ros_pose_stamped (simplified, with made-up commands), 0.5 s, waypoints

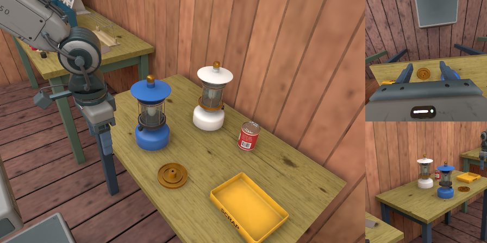R 391 -148 251, 0 0 -100, 3 100 0, 70. Base. Camera 257 -586 661, 52 58 -63, 77 -64 5
pose: {position: {x: 0.3907, y: -0.1484, z: 0.2506}, orientation: {x: 0.014, y: 1.000, z: 0.000, w: 0.000}}
gripper: {position: 0.0700}
base: {forward: 0.0000, left: 0.0000, turn_left: 0.000}

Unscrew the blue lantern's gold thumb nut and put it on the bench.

pose: {position: {x: 0.5463, y: -0.0409, z: 0.3253}, orientation: {x: 0.293, y: 0.956, z: 0.000, w: 0.001}}
base: {forward: 0.0001, left: 0.0000, turn_left: 0.000}
